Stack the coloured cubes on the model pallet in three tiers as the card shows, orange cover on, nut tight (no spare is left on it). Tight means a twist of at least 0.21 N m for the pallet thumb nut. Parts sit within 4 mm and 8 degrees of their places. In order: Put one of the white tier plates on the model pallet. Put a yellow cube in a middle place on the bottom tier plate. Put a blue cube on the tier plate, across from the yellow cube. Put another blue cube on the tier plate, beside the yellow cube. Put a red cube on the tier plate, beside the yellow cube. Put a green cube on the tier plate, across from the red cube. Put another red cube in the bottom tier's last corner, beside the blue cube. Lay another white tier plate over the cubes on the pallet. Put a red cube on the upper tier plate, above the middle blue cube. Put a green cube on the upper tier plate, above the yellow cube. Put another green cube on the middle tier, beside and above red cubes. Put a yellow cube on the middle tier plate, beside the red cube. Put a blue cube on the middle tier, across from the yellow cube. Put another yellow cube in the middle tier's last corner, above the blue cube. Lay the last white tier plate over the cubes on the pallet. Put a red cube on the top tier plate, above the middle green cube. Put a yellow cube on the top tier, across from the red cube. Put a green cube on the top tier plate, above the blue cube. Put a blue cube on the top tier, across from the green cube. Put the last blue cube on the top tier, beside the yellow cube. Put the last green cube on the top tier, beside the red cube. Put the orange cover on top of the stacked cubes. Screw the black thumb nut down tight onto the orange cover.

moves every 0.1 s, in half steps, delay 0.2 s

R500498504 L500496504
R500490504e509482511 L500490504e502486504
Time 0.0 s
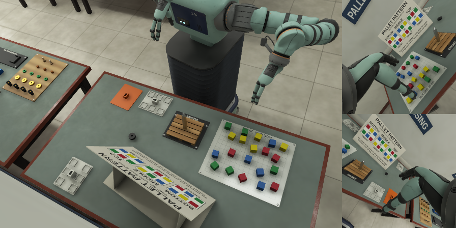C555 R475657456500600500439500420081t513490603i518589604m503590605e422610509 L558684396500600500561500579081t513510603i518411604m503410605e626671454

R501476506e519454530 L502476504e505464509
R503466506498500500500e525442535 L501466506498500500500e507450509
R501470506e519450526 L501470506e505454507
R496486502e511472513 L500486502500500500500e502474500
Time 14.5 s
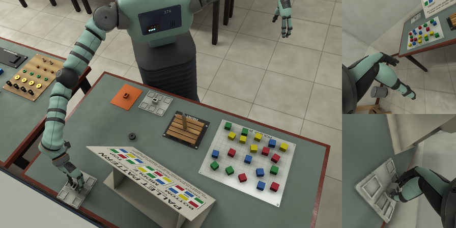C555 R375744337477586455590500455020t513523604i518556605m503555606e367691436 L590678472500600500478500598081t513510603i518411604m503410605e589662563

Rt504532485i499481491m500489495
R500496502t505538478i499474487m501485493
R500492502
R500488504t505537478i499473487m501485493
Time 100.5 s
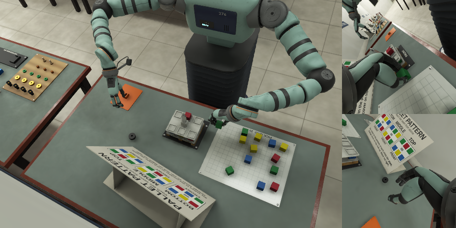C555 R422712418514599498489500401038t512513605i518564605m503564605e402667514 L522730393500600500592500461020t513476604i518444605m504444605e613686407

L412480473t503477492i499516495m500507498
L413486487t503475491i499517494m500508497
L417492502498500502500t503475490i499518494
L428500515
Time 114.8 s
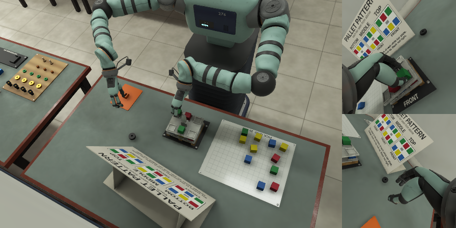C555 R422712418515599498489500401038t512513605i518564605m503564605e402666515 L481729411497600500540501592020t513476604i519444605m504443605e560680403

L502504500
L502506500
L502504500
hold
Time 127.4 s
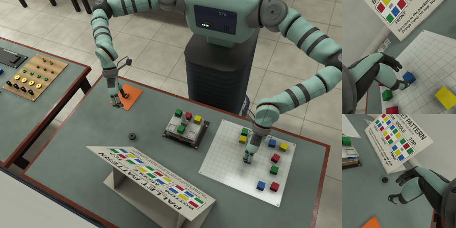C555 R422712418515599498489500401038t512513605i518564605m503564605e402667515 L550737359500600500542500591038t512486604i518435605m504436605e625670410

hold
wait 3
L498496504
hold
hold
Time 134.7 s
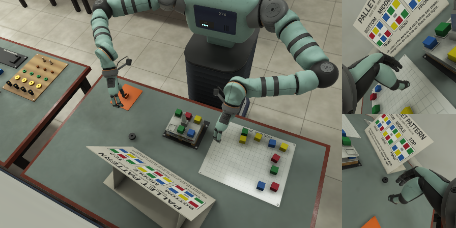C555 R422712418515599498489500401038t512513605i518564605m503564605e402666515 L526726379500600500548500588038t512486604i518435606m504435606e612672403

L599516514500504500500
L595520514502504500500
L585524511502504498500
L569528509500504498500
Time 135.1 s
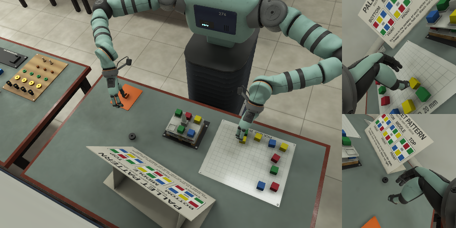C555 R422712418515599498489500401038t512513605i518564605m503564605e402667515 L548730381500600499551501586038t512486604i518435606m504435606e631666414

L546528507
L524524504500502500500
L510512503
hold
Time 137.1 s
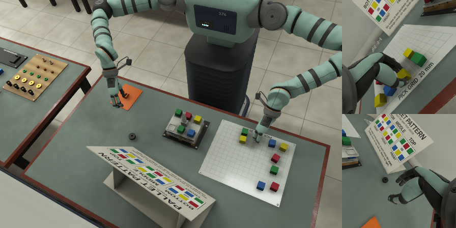C555 R422712418515599498489500401038t512513605i518564605m503564605e402667514 L564744384500600500554500584023t512479605i518444606m504443606e640665423

Lt505464483i499524489m500511495
L500494500t504467485i499523490m500510496
L500490500t504469486
L500476502t503472488i496519492
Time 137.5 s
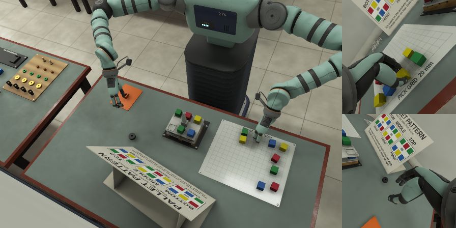C555 R422712418515599498489500401038t512513605i518564605m503564605e402667514 L564744384500600500554500584019t512477604i518446605m504444605e640664422

L496460504t505476491i491514495m500509497
L475450506t508484495i492511496m500505499
L451448507t509492498i497510497m501501500
L427450509502498500500t507496500i498508498m501497501
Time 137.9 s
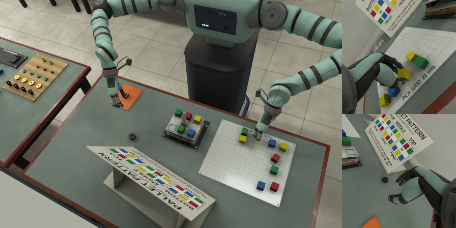C555 R422712418514599498489500401038t512513605i518564605m503564605e402667514 L563738384500600500554500584016t508474603i519445606m503447604e640661423

L409450509502496502500t504497500i498507498
L402454510500496500500t501496499m500497501
L402456512t500492498i500508498m500499500
L402458512500498500500t500489497i500509497m500502499
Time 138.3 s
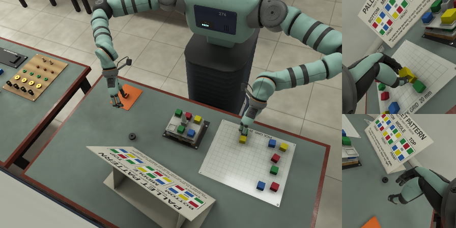C555 R422712418514599498489500401038t512513605i518564605m503564605e402667514 L545727385500600501552499585020t515478605i517445606m504445605e632664415

L400460512500496502500t501484495i500512496m500504498
L398462514498496502500t501482494i499513495m500505498
L400464512t502480494i499515495m500504499e393496467
L400466512500498500500t502480494
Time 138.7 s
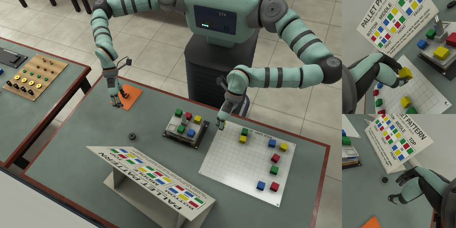C555 R422712418514599498489500401038t512513605i518564605m503564605e402667514 L523719387500600501550499587018t513477604i518446605m504446604e612669403

L400466514500496500500i500517494
L400470514498496502500t502483494i500516495
L400474514t502486495i499514495m500500501
L406484515500498502500t502489497i498512496m500498501
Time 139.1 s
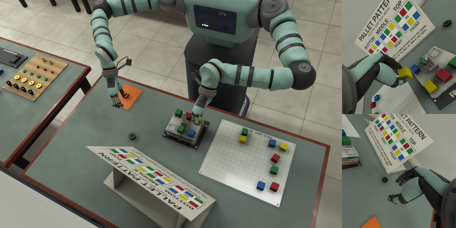C555 R422712418514599498489500401038t512513605i518564605m503564605e402666515 L500712390501600501548499588016t512475604i518445606m503448604e588667397

L418496516500496502500t502492498i498511497
L436516516t502493498i499510497m500498500
L456540514t502494499i500509498
L473562511500498502500
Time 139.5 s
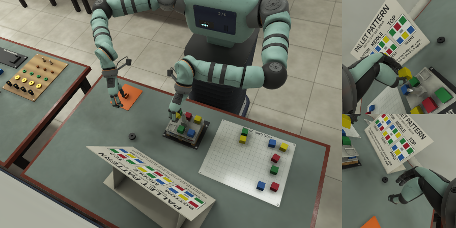C555 R422712418515599498489500401038t512513605i518564605m503564605e402666515 L479710393501600501545499589017t512475604i517445606m503447605e566666399

L485572509t502491498i500510497m501500500
L495560506498498502500i499510497
L502540502i499509497
L504520502t501491497
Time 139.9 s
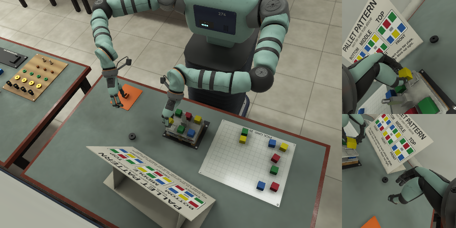C555 R422712418515599498489500401038t512513605i518564605m503564605e402666515 L473724395501600501544499590018t512476604i518446606m504446604e557674402

hold
hold
L502496500t502487497i499511497m500501500
L502496500500498502500t503484496i499513496m500502500
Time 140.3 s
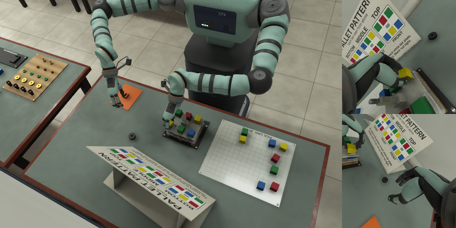C555 R422712418515599498489500401038t512513605i518564605m503564605e402666515 L473728395501600500544500590019t512477604i518445606m504446604e557677403

L504496498500490502500t503483495m500503499
L508498499500482504500t503484495
L508498499499478506500t503486496i500513496m500502499
L508496499498476504500t502489497i500511497m500500501
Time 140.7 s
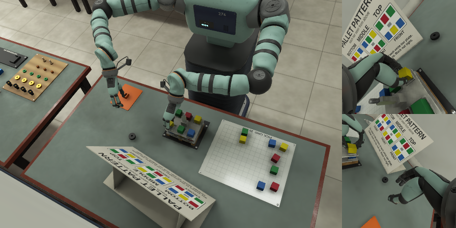C555 R422712418515599498489500401038t512513605i518564605m503564605e402666515 L473728395499600500539501592019t512477604i517445606m504446605e557677403

L508496499498476504500t502492498i499509497m500499500
L508496499498480504500
L506500501500488502500t502492498m500499500
L504502500t502491498
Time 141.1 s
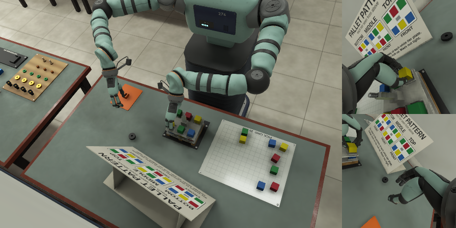C555 R422712418515599498489500401038t512513605i518564605m503564605e402666515 L474728394496600498522503598019t512477604i518445606m504446605e555678404

L502504500t502489497i500511497m500501500
L502506502t502488497
L502506502
L504504500
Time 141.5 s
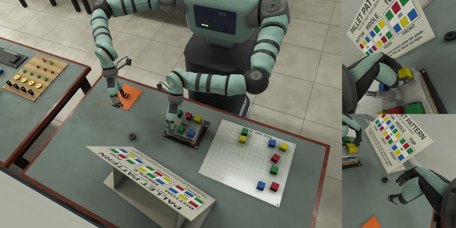C555 R422712418515599498489500401038t512513605i518564605m503564605e402666515 L474729394496600498518503598019t512477604i518445606m504446605e555678404

L504504500
Lt502487497i499512497
Lt502486496i499513496
hold
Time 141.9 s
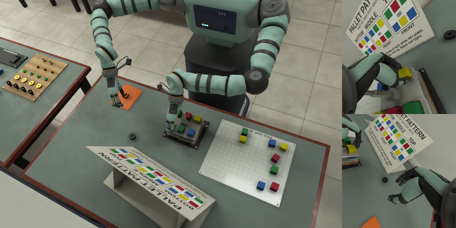C555 R422712418515599498489500401038t512513605i518564605m503564605e402667515 L474731394496600498519503598019t512477604i518445606m504446605e555679405

Lt502490497i499509497
Lt501497499i500503499
Lt500501500i500499500m500499500
Lt500501500i500499500m500498500
Lt500502500i500498500m500497500
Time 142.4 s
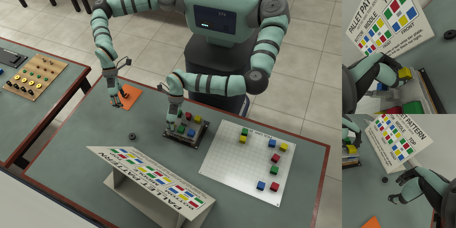C555 R422712418515599498489500401038t512513605i518564605m503564605e402666515 L474731394496600498519503598020t512478604i518444606m504446605e555679405

L502492502t500502500i500498500m500497500
L502488502t500506500i500493500m500494500
L504476500t501507500i500492499m500492500
L504464496t501505500
L508456485500498500500i500497499
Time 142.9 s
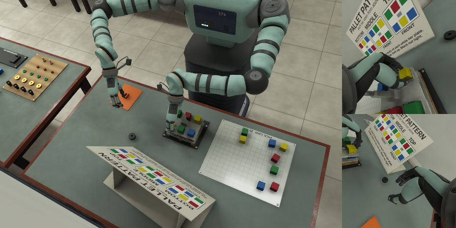C555 R422712418515599498489500401038t512513605i518564605m503564605e402666515 L474730394496600498519503598027t512481604i518441606m504442605e555679404

L517458472i499500500
L534470461500498500500
L551482453
L570492447500496498500e562490482
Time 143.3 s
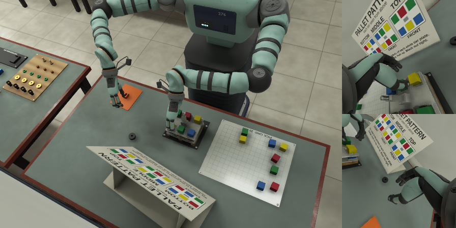C555 R422712418515599498489500401038t512513605i518564605m503564605e402666515 L476722391496600498518503598038t513486604i518435605m504436605e557675403

L582496444502496498500
L584498444502496498500
L584498446
L584498446500496498500
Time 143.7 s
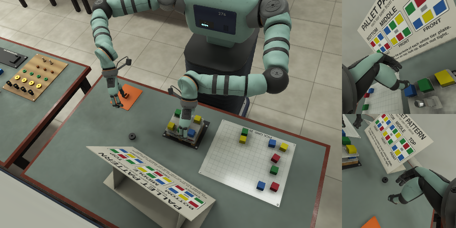C555 R422712418515599498489500401038t512513605i518564605m503564605e402666515 L490720379496600499515502599038t513486604i517436605m504436605e571672399

L586500444500496498500
L586500444502496498500
L586500446502496498500
L586500448500496500500
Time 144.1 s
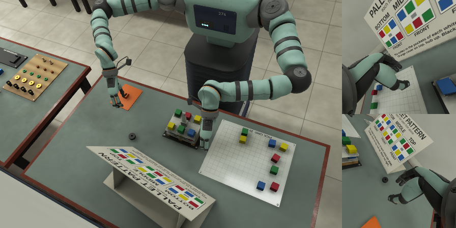C555 R422712418515599498489500401038t512513605i518564605m503564605e402666515 L509720366497600499513501599038t513486604i517436605m504436605e588672398

L586500448500496498500
L586500446500496498500
L584502446500496498500
L575502453e537490512
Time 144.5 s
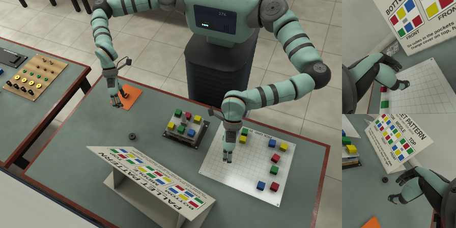C555 R422712418515599498489500401038t512513605i518564605m503564605e402666515 L528721354499600500510500599038t513486604i517436605m504436605e603671400

L564500460500498500500
L549498471500496500500
L534498481
L517496492
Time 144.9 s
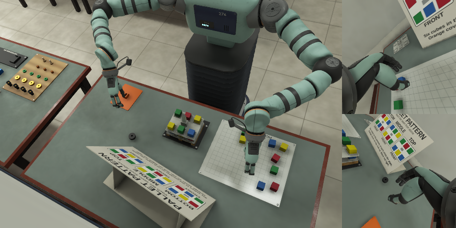C555 R422712418515599498489500401038t512513605i518564605m503564605e402667515 L545722343499600501508499600038t513486604i517436605m504436605e612669403

hold
hold
B500501499
B502507494
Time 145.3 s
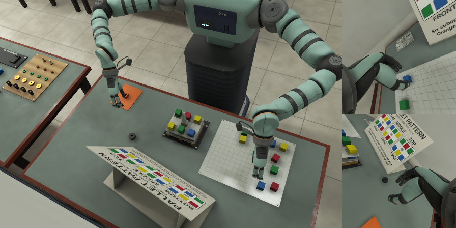C555 R422712418515599498489500401038t512513605i518564605m503564605e402666515 L549722340499600501507499600038t513486604i517436605m504436605e614668404

L502498502 B506518484
B511530472
B515541462
B518549454
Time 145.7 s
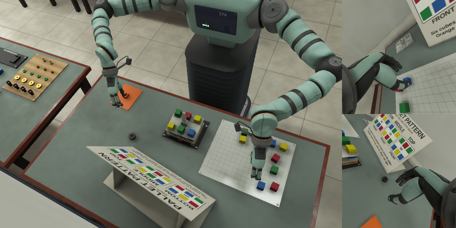C555 R422712419515599498486500401038t512513605i518564605m503564605e405667515 L547721338500600500509500600038t513486604i517436605m504436605e614668399

B520554450
B521556448
B520555448
B519551452
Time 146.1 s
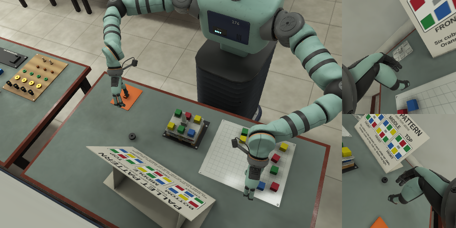C555 R426712418514599496473500404038t512513605i518564605m503564605e421667516 L539722321499600501522499597038t513486604i517436605m504436605e613668374

B516544459
B512535468
B508523478
B504511490
